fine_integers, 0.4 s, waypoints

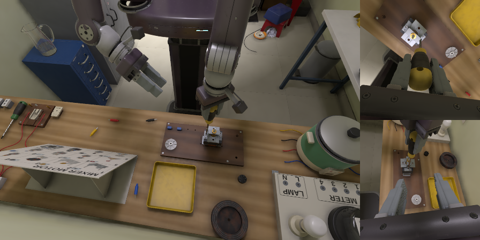R 398 -39 324, 25 75 -62, 92 1 38, 50. L 418 127 240, 1 0 -100, 54 -84 1, 33. Base. Camera 739 89 738, -49 -10 -87, -14 99 -4
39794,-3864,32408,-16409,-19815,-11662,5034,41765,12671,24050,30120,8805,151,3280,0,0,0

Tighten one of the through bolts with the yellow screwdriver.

39831,-3907,32439,-16410,-19813,-11656,5034,41769,12753,23777,31359,1357,119,7,-31,-44,-2
